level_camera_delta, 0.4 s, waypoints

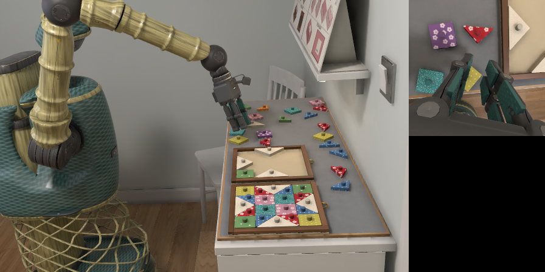R 72 547 1455, 31 94 -14, -40 -1 -92, 25. Base. Camera 629, -3 37 93, 100 9 0

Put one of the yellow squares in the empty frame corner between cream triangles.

R500507513501502500500 B500500500
